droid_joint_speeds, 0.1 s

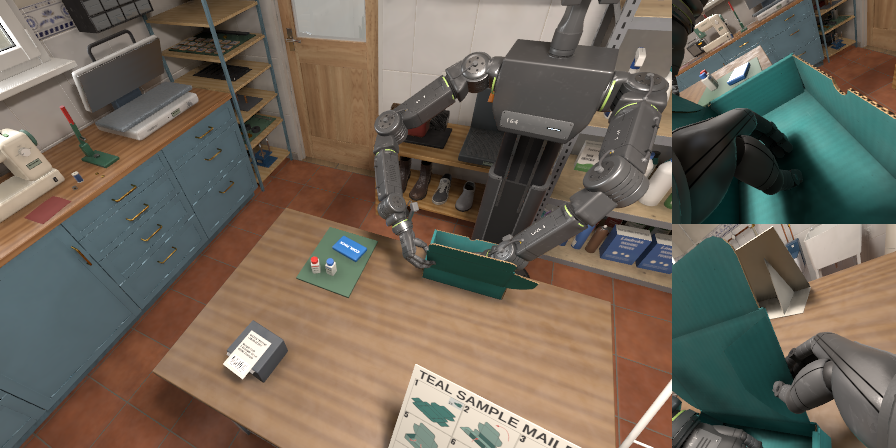R joints 49 46 -75 78 127 -27 12, 558 -123 990, -19 87 -45, 97 8 -24, 0, tips 13 36 101, 19 48 104, 3 48 104, -10 47 102, -23 46 92. L joints 81 3 -146 69 14 22 86, 438 -38 868, -25 -6 -97, -18 98 -1, 23, tips 13 -22 105, 18 -57 105, 3 -58 106, -11 -59 102, -23 -59 91. Torso joints 878. Base. Camera 1219 45 1832, -55 -43 -71, -53 84 -9

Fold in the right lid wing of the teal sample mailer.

[-0.02, -0.02, 0.03, -0.03, 0.02, -0.03, -0.02, 1.00, 0.000, 0.000, 0.000, 0.000, 0.000, 0.000, 0.000, 0.000, 0.000, 0.000, 0.000, 0.000, 0.000, 0.000, 0.000, 0.00, 0.00, 0.00, -0.01, 0.00, 0.00, 0.00, 0.67, 0.000, 0.000, 0.000, 0.000, 0.000, 0.000, 0.000, 0.000, 0.000, 0.009, 0.008, 0.002, 0.000, 0.000, 0.000, 0.000, 0.000, 0.000, 0.00]
